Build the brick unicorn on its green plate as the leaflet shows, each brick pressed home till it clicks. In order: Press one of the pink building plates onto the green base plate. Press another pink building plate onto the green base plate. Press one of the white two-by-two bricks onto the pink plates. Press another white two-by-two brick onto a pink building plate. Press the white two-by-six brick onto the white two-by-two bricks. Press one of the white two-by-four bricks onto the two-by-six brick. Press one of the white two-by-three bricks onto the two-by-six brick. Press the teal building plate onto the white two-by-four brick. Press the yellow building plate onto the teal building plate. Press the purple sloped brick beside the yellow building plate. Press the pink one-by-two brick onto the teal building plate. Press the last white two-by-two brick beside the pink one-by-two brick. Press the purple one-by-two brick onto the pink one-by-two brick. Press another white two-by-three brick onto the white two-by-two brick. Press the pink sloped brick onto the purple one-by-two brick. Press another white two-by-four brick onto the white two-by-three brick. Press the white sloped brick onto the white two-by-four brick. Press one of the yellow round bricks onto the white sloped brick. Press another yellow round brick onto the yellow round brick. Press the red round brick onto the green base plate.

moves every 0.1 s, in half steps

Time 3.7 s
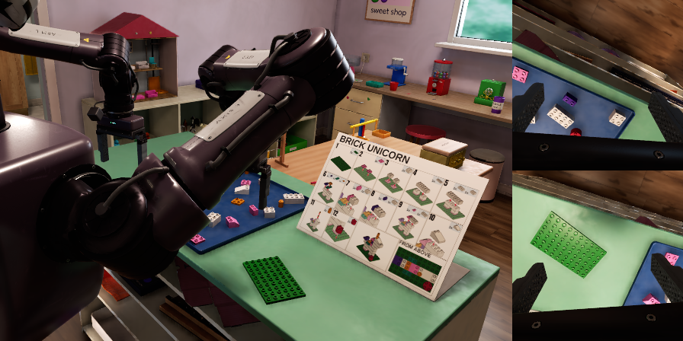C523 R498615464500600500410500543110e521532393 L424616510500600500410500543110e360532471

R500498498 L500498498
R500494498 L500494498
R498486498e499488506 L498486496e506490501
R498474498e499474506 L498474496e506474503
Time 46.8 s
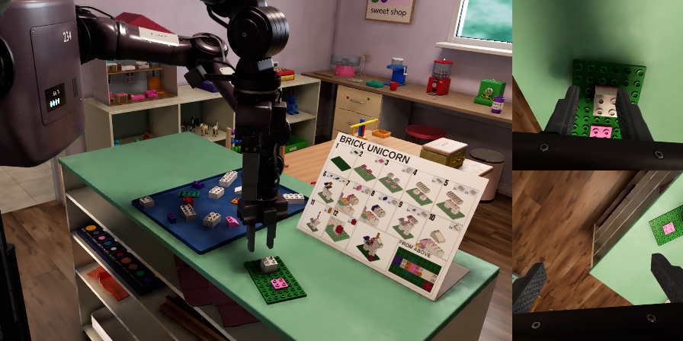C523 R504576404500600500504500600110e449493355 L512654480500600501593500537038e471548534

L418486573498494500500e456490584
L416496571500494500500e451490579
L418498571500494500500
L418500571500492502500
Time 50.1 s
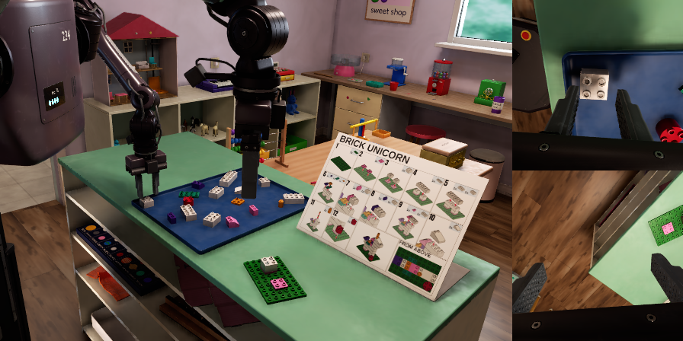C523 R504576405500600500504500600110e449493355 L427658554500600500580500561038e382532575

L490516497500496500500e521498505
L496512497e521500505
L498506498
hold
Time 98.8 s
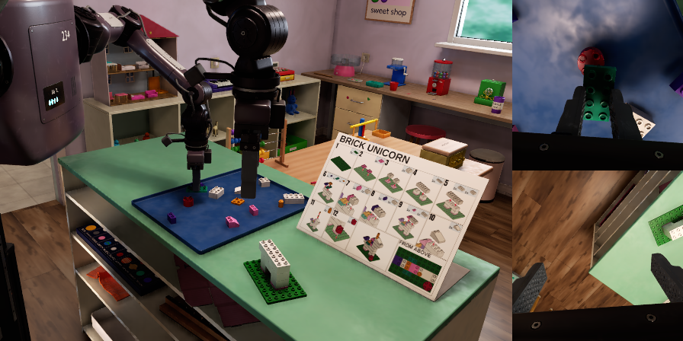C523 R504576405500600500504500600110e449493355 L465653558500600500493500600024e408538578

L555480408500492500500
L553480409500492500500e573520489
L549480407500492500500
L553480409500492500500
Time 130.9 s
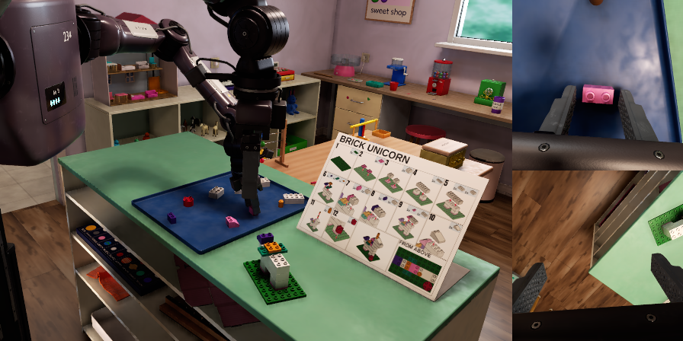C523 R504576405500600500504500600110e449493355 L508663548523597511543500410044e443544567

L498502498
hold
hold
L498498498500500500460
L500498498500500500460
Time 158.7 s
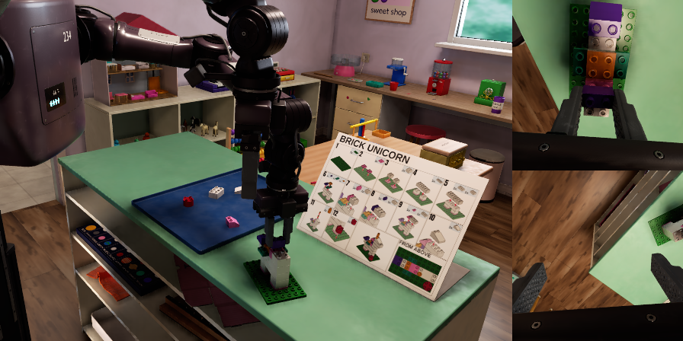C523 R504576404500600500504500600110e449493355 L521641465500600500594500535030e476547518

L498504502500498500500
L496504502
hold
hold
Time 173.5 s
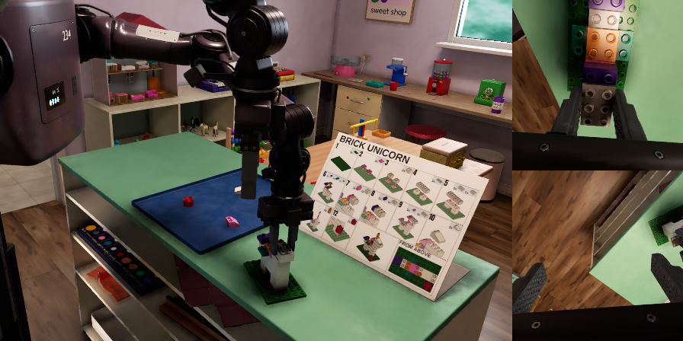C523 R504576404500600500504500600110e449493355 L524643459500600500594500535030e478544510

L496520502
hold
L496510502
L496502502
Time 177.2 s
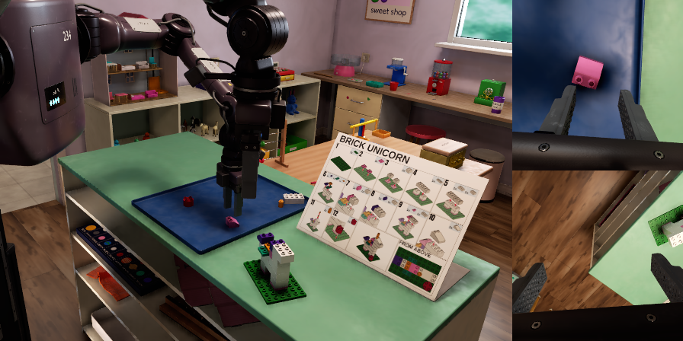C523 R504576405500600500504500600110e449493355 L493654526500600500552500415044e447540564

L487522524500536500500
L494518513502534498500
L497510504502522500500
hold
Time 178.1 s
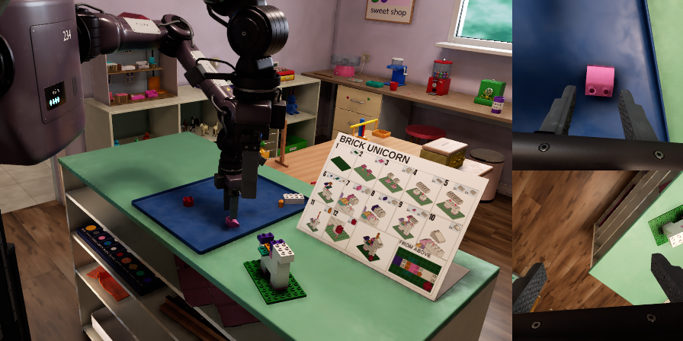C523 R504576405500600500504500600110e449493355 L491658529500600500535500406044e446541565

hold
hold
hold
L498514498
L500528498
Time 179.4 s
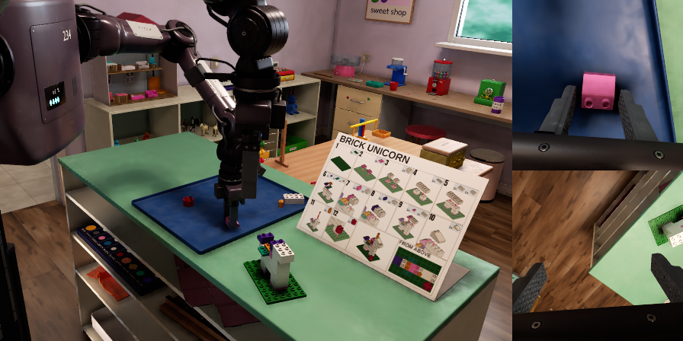C523 R504576405500600500504500600110e449493355 L491665528500600500534500406044e449544563

L500498498500500500460
hold
L498498498500500498466
hold
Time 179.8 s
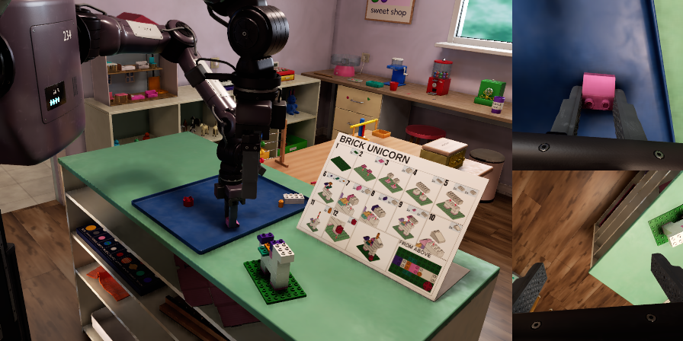C523 R504576405500600500504500600110e449493355 L492665528500600500534500406030e448544563

L496494500500500500500
L498472500
L501448494500496500500
L507446477500482500500
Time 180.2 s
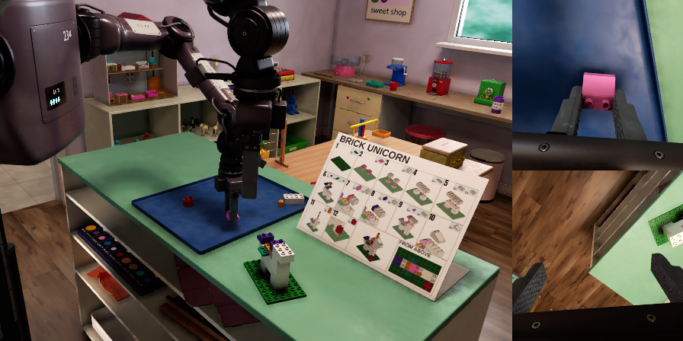C523 R504576405500600500504500600110e449493355 L492658527500600500537499407030e446542565

L515456458500470500500
L522464447500464502500
L525468442502462502500
L525470442502462500500
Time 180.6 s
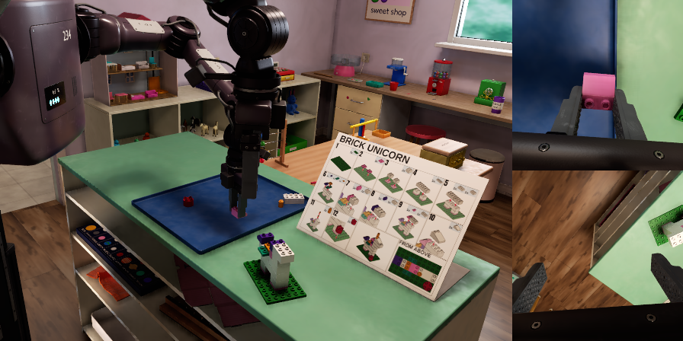C523 R504576405500600500504500600110e449493355 L497650516500600500561500421030e451541561

L523472443500464500500
L523472443500464500500
L523474441500462500500
L525476440500462500500
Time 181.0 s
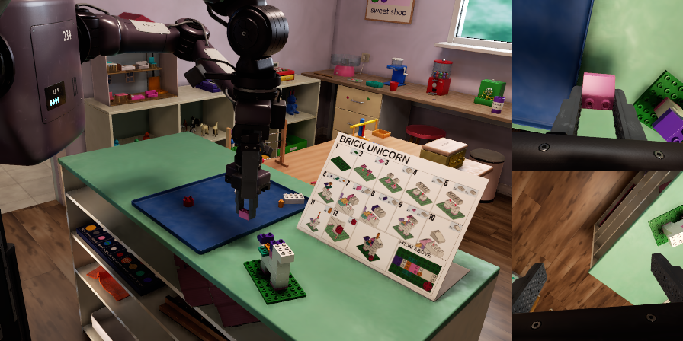C523 R504576405500600500504500600110e449493355 L503645504500600500581500441030e459542554

L525480440500464500500
L525482438500464500500
L525482438500462498500e536500449
L525482440500462498500
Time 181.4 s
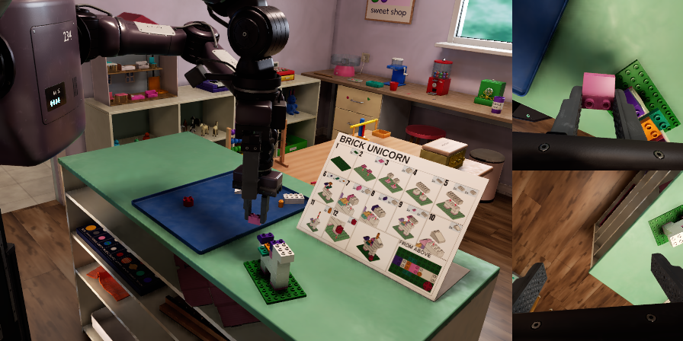C523 R504576405500600500504500600110e449493355 L509641490500600500594500466030e466542545

L527482440500462500500
L525484438500464500500
L525488438500464500500
L523488443500462500500
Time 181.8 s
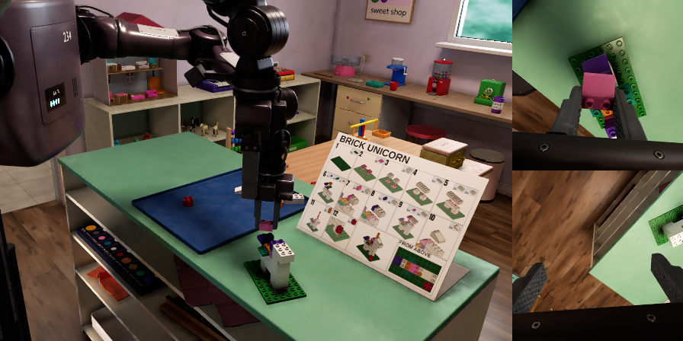C523 R504576405500600500504500600110e449493355 L515638479500600500599500490030e472544533

L522488447500462498500e523496441
L519492455500464498500e521484443
L515492462500464500500e517480445
L512492470500462500500e512484454
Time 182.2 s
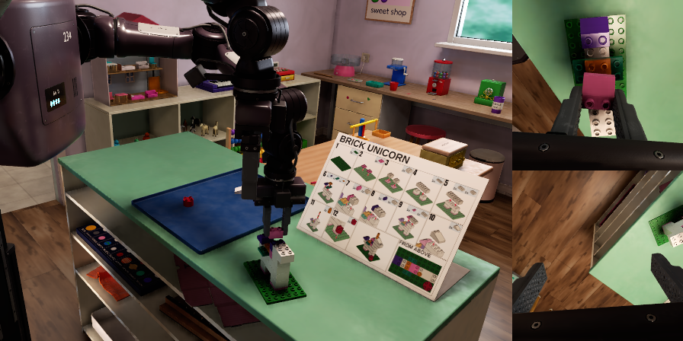C523 R504576404500600500504500600110e449493355 L520637468500600500598500518030e476541522

L508494481500466500500e510486465
L503496492498478498500e506492483
hold
L496500502500500500500
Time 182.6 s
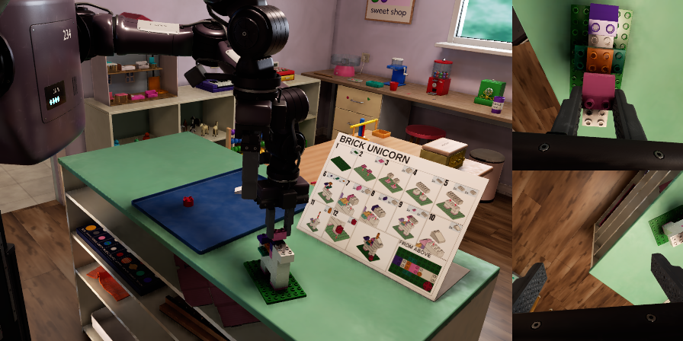C523 R504576404500600500504500600110e449493355 L521636465500600500594500535030e477539519

hold
L498498500
L498498500
L498500502
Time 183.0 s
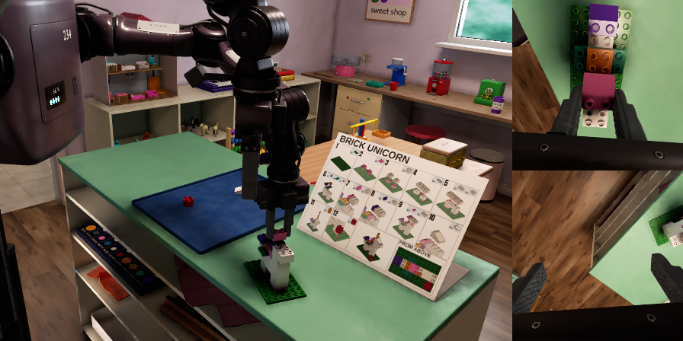C523 R504576404500600500504500600110e449493355 L521636465500600500594500534030e477539518

L496502502
L496504502
L496504502
hold
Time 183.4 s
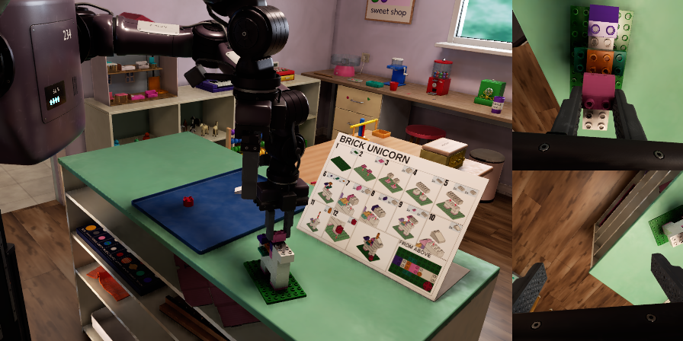C523 R504576404500600500504500600110e449493355 L521637466500600500594500534030e477539518

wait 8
L498498502
hold
L496498502
hold
hold
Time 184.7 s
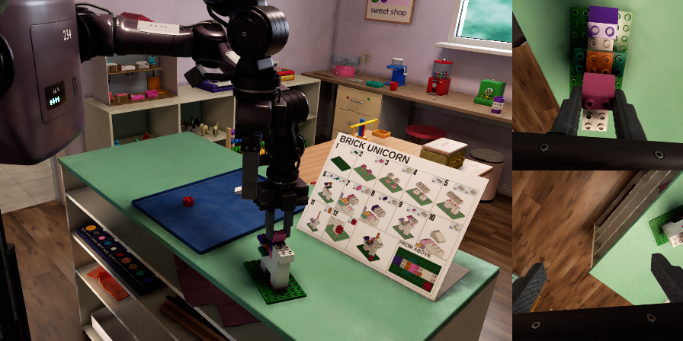C523 R504576404500600500504500600110e449493355 L521637466500600500594500534030e477539519

L498506500500498500500
L498512500
L498516500
L496518502
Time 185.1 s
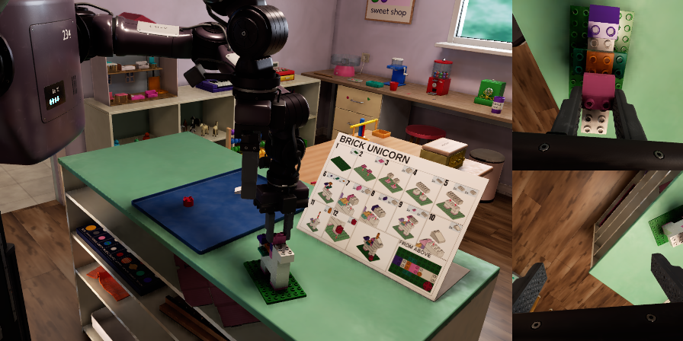C523 R504576404500600500504500600110e449493355 L521639466500600500594500535030e477540518

L496518502
hold
L498510502
L498502502
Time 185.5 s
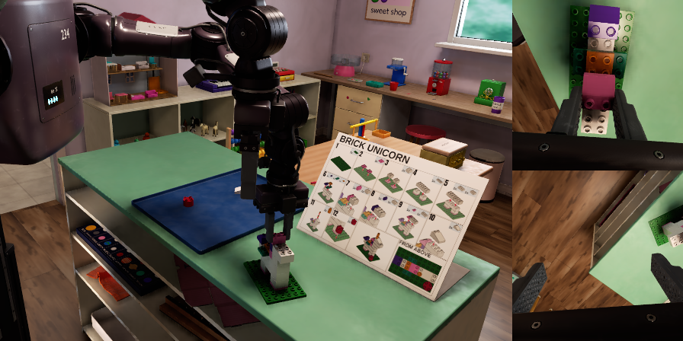C523 R504576404500600500504500600110e449493355 L521639466500600500594500535030e477541518

hold
L496500502
hold
hold
L496500500500500500514
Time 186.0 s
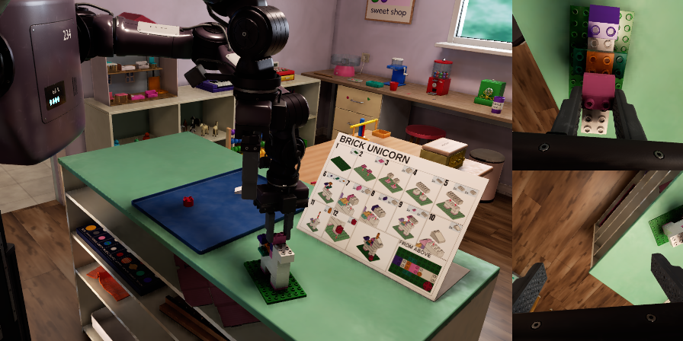C523 R504576404500600500504500600110e449493355 L521639466500600500594500535030e477541518

hold
hold
hold
hold
hold
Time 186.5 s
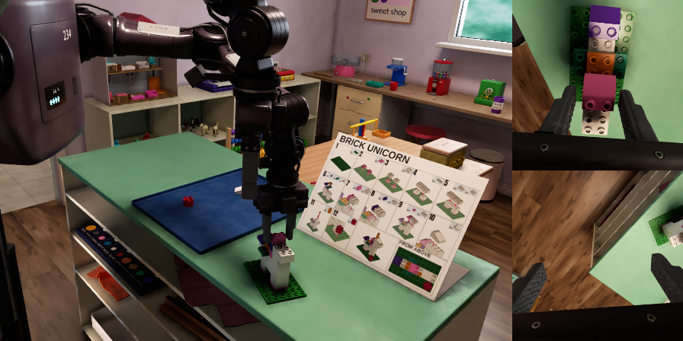C523 R504576404500600500504500600110e449493355 L521639466500600500594500535044e477541518

L498494502
L499474504500502500500
L499454510500506500500
Re503502506 L500456536502518500500e498456512
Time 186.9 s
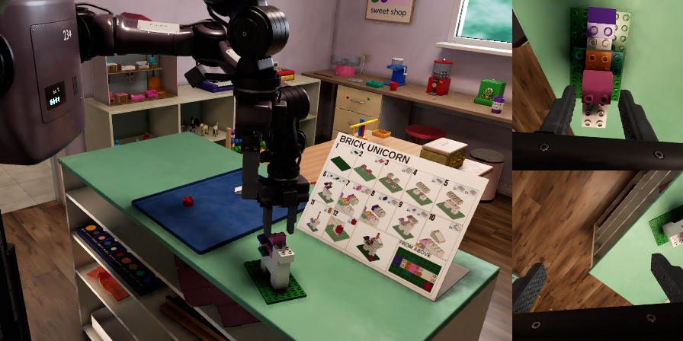C523 R504576404500600500504500600110e449493355 L521634467500600500594500533044e477538520

L502474564504530501500e494452519
L506490580506536501500e492474529
L506504584506536501500e490490533
L507512586506536499500e488498536
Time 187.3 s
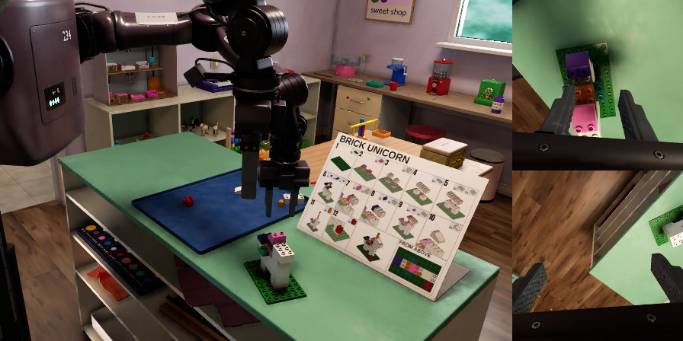C523 R504576404500600500504500600110e449493355 L523631480500600504599500512044e475531527

L508514584504536500500e488504534
L508514582504536500500
L506516582506536499500
L506518580506536499500
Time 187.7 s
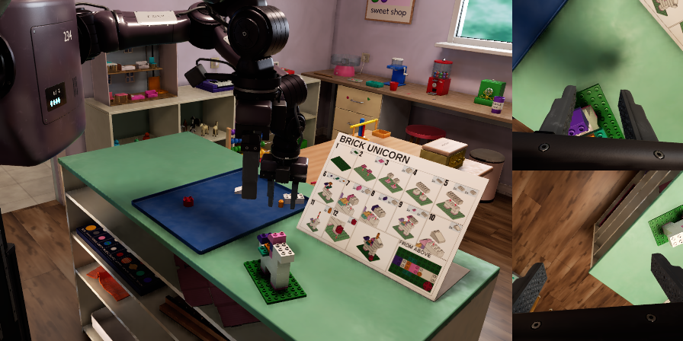C523 R504576405500600500504500600110e449493355 L525634499501600507599500484044e471530535

L508518580506536497500
L508518582506536497500
L508518582506536497500e485514528
L508516582506536497500e482520532
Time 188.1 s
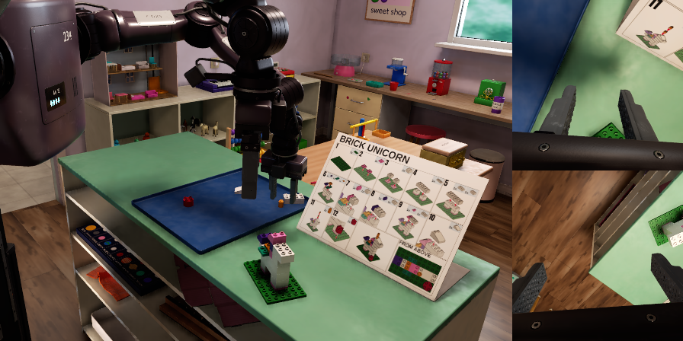C523 R504576405500600500504500600110e449493355 L527639516505599510591500458044e467531543

L508516580504536498500e482522531
L508516580503536496500e480518531
Re505500505 L508518580505536495500e479522529
L508518578505538495500e481524527
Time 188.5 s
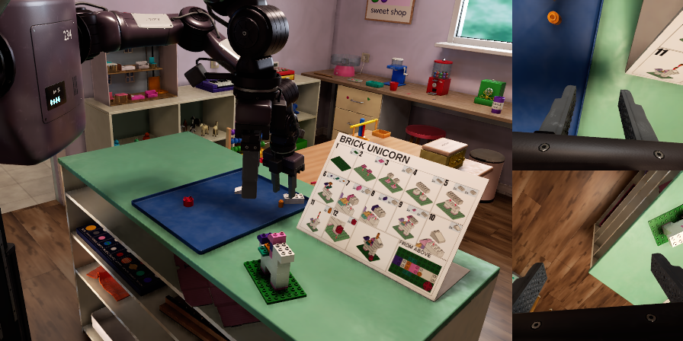C523 R504576405500600500504500600110e449493355 L529643537511599512574500432044e462535551

L510518577503536496500e482516518
L512516577503536496500e484520516
L510518577503536496500e488522514
L509522575503536496500e487526510
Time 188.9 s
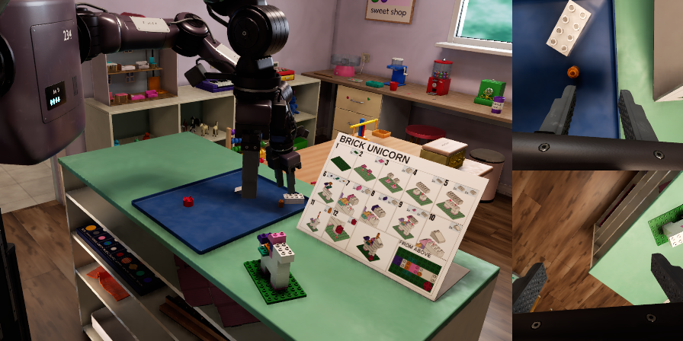C523 R504576405500600500504500600110e449493355 L532648554516598510553500415044e457539556

L511524569501538494500e489530507
L509524559501536494500
L508522549503536494500
L508522531503536494500
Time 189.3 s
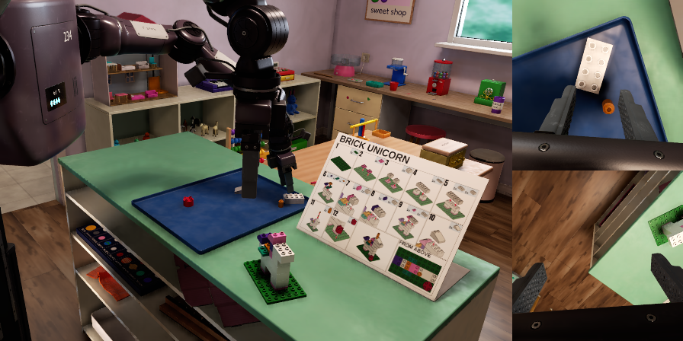C523 R504576405500600500504500600110e449493355 L534654568523597506527500404044e455544557

L506520515501534494500e505524491
L502510504501522496500e503520494
L498500500e503514496
L498496498500500500500e505510493
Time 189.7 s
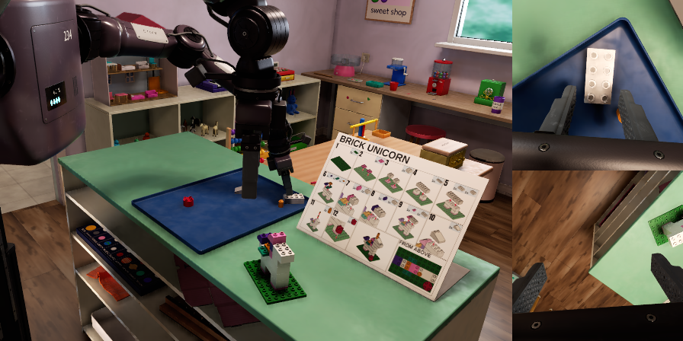C523 R504576405500600500504500600110e449493355 L536657570526597503510500401044e455547557

Le507504491
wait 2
L496498499
hold
L496498497
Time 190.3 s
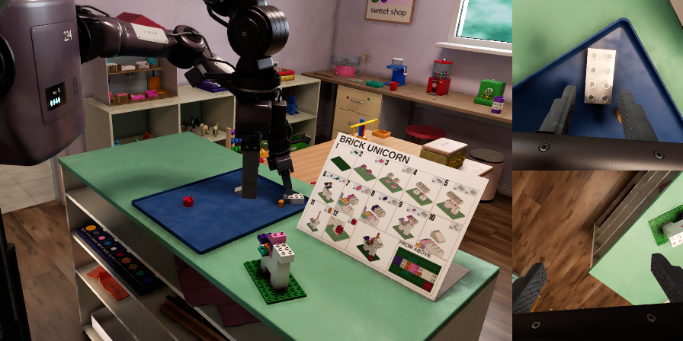C523 R504576405500600500504500600110e449493355 L536657571526597503511500401044e455547557

hold
L496496497
hold
hold
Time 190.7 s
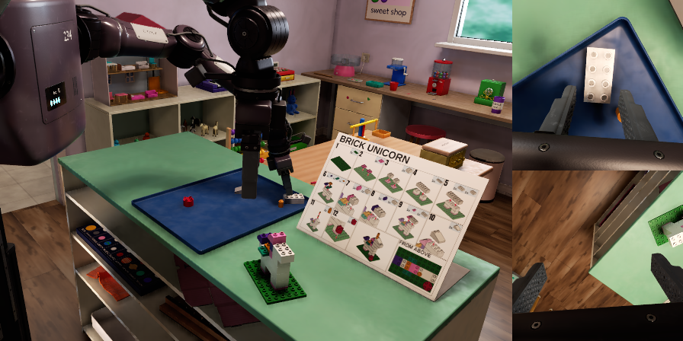C523 R504576405500600500504500600110e449493355 L535657570526597503511500401044e455547557

hold
L498500498
L500504498
L500506498
L502506498
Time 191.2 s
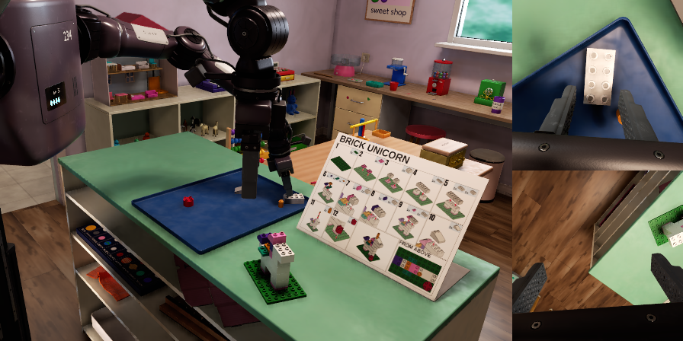C523 R504576405500600500504500600110e449493355 L536658570526597503511500401044e455548556

L500506496
L500506496
L502512500
L504518500
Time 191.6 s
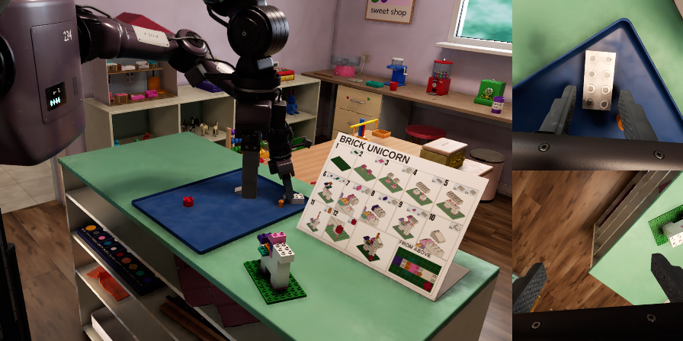C523 R504576405500600500504500600110e449493355 L537661570526597503511500401044e457550555

L504518498
L502514498
hold
hold
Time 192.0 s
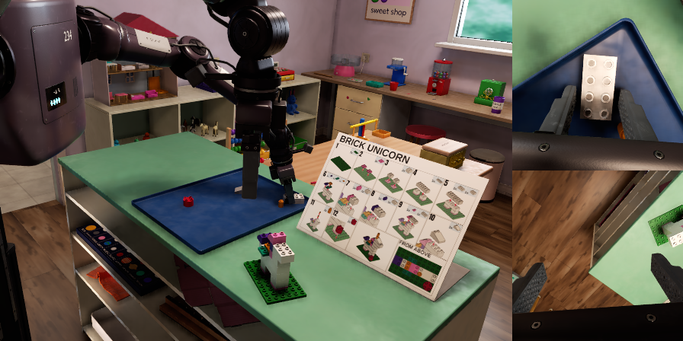C523 R504576405500600500504500600110e449493355 L538664570526597503511500401044e458553552

hold
hold
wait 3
L498496498
hold
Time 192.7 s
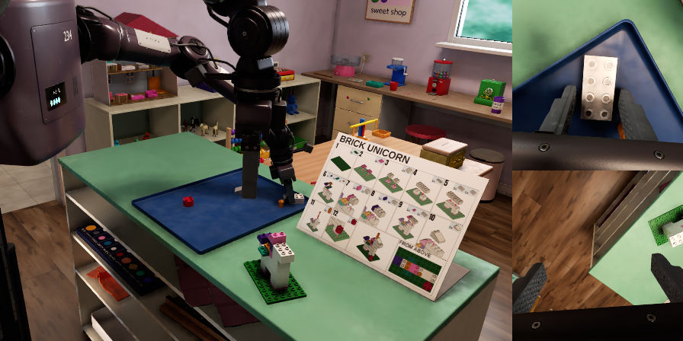C523 R504576405500600500504500600110e449493355 L538664570526597503511500401044e458553552

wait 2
L498496496500500500460
L498496496500500500460
L496496499500500500460
L496498499
